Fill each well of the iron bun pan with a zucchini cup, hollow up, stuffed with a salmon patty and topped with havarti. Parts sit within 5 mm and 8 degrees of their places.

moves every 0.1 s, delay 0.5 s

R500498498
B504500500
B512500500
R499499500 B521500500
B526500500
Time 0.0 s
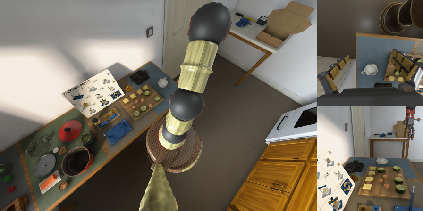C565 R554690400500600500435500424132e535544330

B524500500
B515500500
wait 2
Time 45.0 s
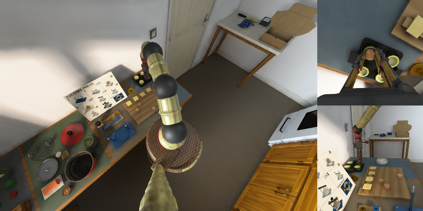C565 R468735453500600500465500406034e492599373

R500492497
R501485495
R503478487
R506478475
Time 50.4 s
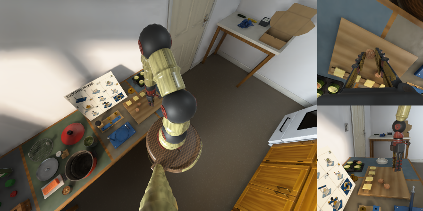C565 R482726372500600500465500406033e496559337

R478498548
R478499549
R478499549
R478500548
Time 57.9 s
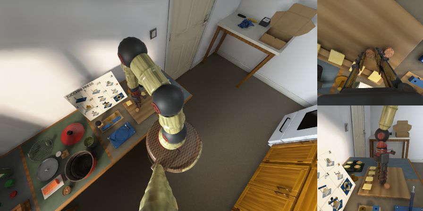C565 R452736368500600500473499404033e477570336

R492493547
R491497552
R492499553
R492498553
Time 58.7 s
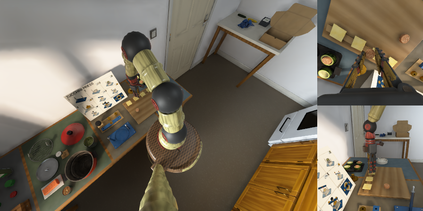C565 R447726394500600499473499404033e479570344

R491499552
R491500552
R491502551
R491502548
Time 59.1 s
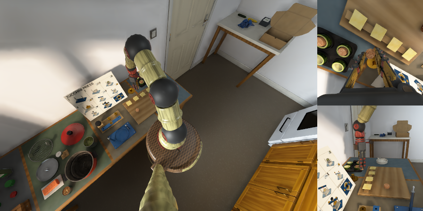C565 R443726419500600499473499404033e478579354

R492502541
R494502533
R496502520
R498500509
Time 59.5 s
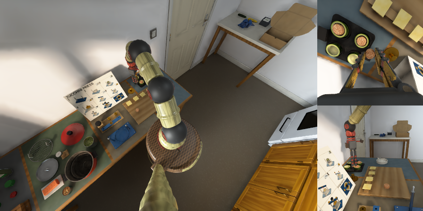C565 R440727438500600499473499404033e477593364

hold
hold
hold
R500499498
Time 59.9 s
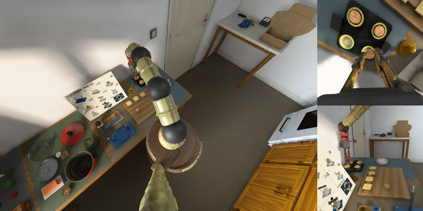C565 R437729452500600499473499404033e476605370

R500499499
hold
hold
hold
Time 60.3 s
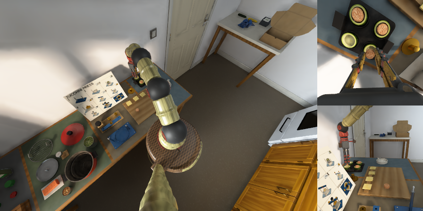C565 R437729453500600500473499404033e476606371

R501499498
R501503497
R501507497501499500500
R500509497
R500509498
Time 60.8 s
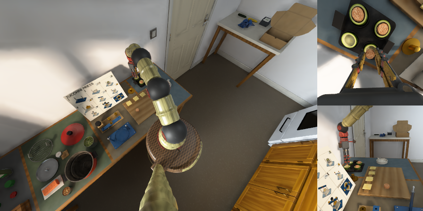C565 R437729453500600500473499404033e476606371

R500506499
R500504498500501500514
R500500498
R500498498500500500500
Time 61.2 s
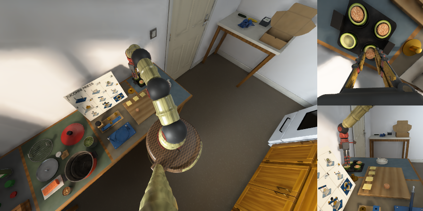C565 R437732453500600500474500404033e476607371

hold
R501498498
hold
R501497498
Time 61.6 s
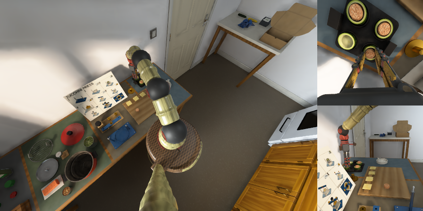C565 R437735453500600500473500404033e476609371

R500491498
R500485495
R501479487
R503477476
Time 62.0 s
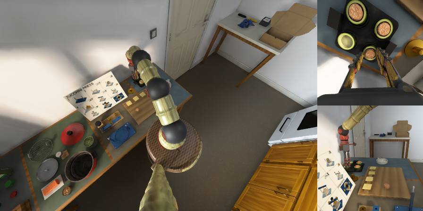C565 R437735453500600500473500404047e476609371

R505482463
R506490453
R506496447
R506497446
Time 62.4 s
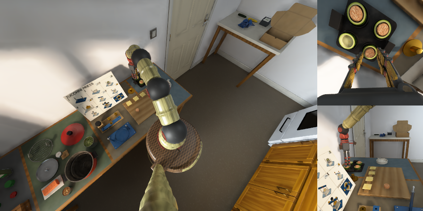C565 R437730451500600500473500404047e476604369

R506499445
R507499445
R506498445
R506498445
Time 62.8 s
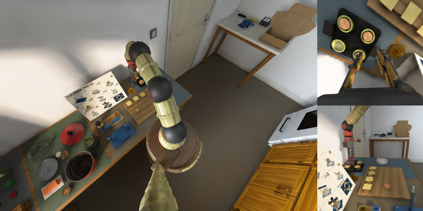C565 R439726434499600501473501404047e477589361

R506499444
R507499444
R507498445
R507499445
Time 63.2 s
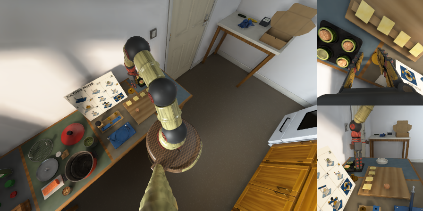C565 R442726412499600501473501404047e478577351

R506500445
R507502445
R506503446
R506504448
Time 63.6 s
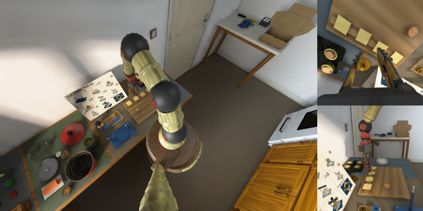C565 R444726390499600501473501404047e478569341

R506504455
R505504465
R503503479
R503502489
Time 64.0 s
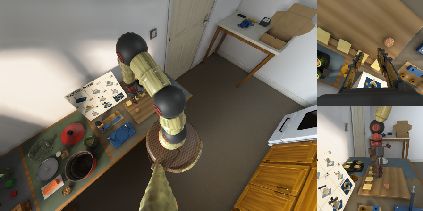C565 R447727368500600501473501404047e477564331

hold
hold
R501499500
hold
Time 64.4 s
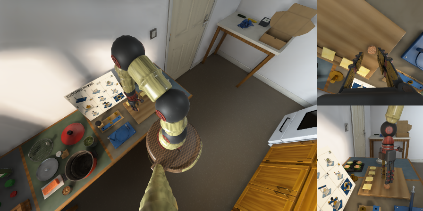C565 R448729353500600501473501404047e475562325

hold
hold
R501502501
R501508503
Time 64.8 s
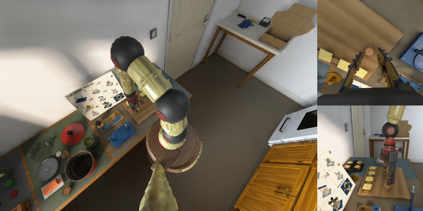C565 R449729352500600500473500404047e475562325

R501513503500500499500
R500514502
R500511500
R501508499500500501484
R502503500
R502500500
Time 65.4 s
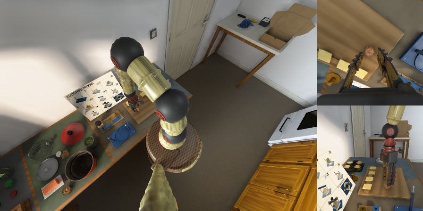C565 R449732353500600500473500404047e473565327

hold
hold
hold
hold
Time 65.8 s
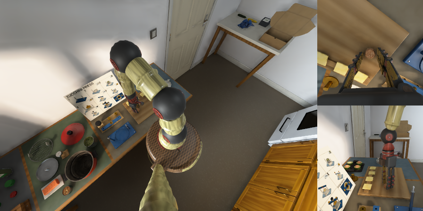C565 R449737353500600500473500404047e472568329

R501495500
R501489500
R501481504
R501475510
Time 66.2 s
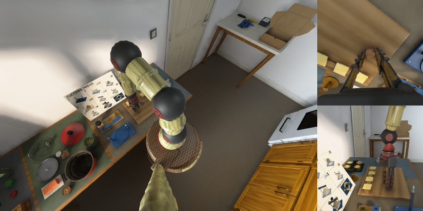C565 R449737353500600500473500404034e472568329

R502476522
R503481536
R503489548
R503495555
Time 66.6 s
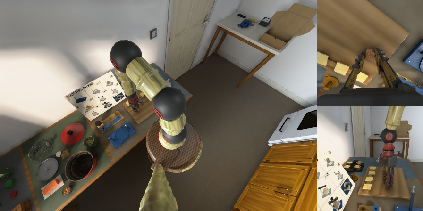C565 R449733353500600500473500404033e474565327

R503498557
R504498558
R503498557
R503498556
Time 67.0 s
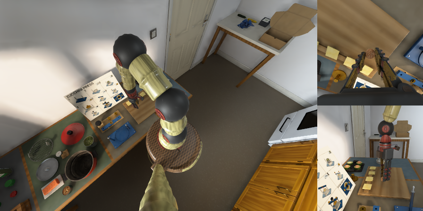C565 R449726364500600500473500404033e478563331

R503498557
R503498557
R503499557
R502498557
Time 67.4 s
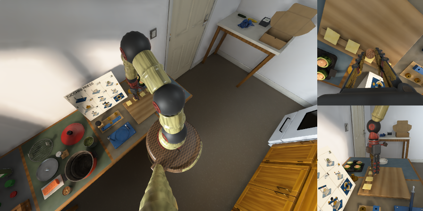C565 R450726390500600499473499404033e481568342

R502498557
R503497556
R503498555
R502499556
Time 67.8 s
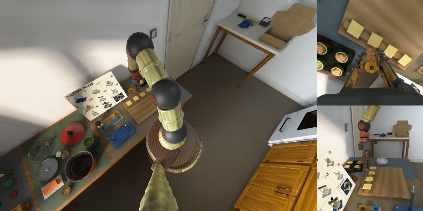C565 R450726411500600499473499404033e482577353

R502501556
R502502555
R502503549
R502503541
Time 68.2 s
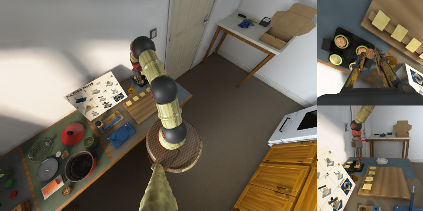C565 R452726438500600499473499404033e483588364

R501502528
R500500514
R500499504
hold
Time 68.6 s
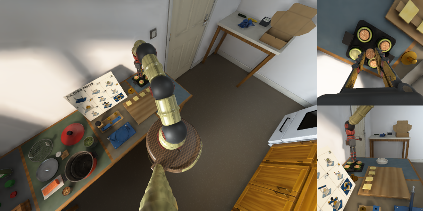C565 R452727458500600499473499404033e484606375

hold
hold
hold
hold
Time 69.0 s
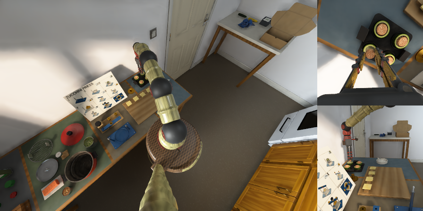C565 R452729468500600499473499404033e485615377

hold
R500499498
R501503497
R501508496
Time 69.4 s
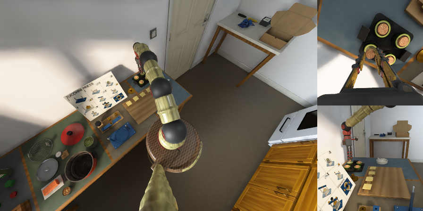C565 R452729469500600500473500404033e485616378

R501511496
R501510498
R500506498
R500503498501500500514
hold
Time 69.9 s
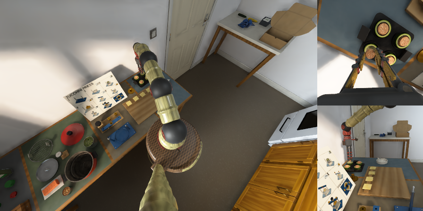C565 R453731469500600500473500404033e485617378

hold
hold
hold
hold
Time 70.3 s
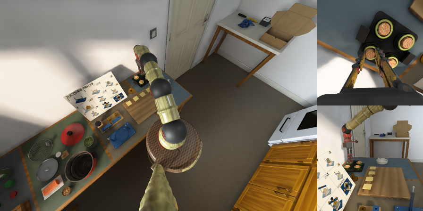C565 R453735469500600500473500404033e484619378

R501497498
R501491497500499500500
R502485495500498500500
R504478489500494500500
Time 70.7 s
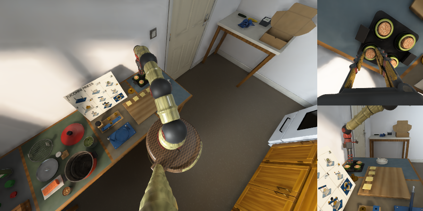C565 R453735469500600500473500404047e484619378

R507478480500489500500
R511482469500484500500
R514490460500482500512
R516495455500481500500
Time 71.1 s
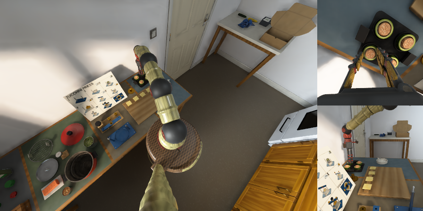C565 R453733468500600500474500403047e485616378

R516497453500481499500
R516498453499481499500
R516499453499481499500
R517500453499481500500
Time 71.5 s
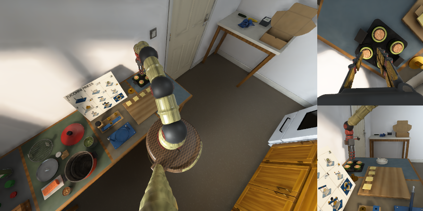C565 R456727459500600501491501400047e487600372

R517501453499481500500
R517502453499482500500
R516503455500482499500
R514504461500482499500
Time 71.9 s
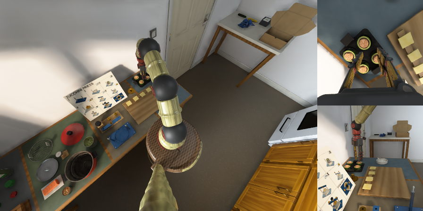C565 R463726439500600501522501402058e490586364

R510504469499484500500
R506503481499489500500
R504502490499494500500
hold
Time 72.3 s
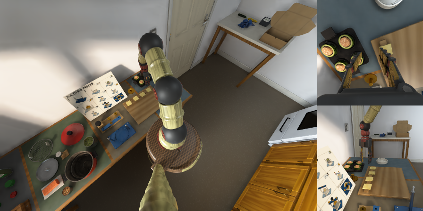C565 R469727422500600501544501410059e492577357

hold
R500498498
hold
hold
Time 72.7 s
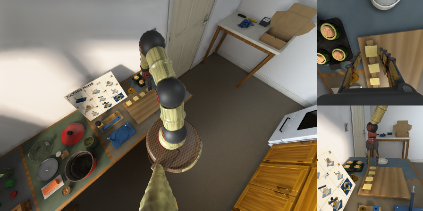C565 R473729412500600501561501421059e493574354

hold
R500500499
R499506499
R499512498
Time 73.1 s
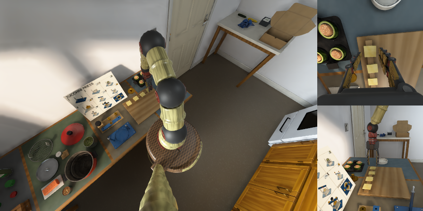C565 R473730411500600500562500421059e494574354

R499514498
R500513499
R500510499
R500506498501500500485
R500502498
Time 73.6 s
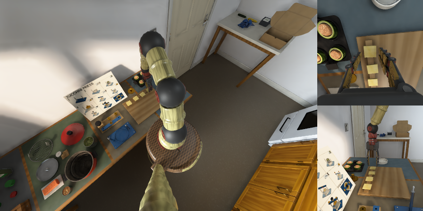C565 R473733411500600500562500421059e493576356

hold
hold
hold
hold
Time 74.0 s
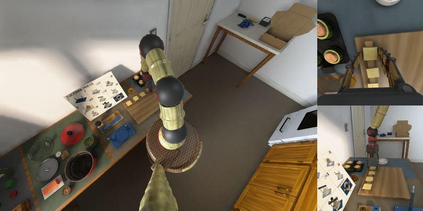C565 R473738411500600500562500421059e492580357

R500497499
R500491499
R500484502
R499477510500499500500
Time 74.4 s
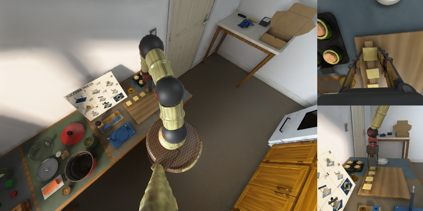C565 R473738411500600500562500421046e492580357

R497474520500498500500
R496477532500497500500
R495485540500497500500
R494493546500497500500
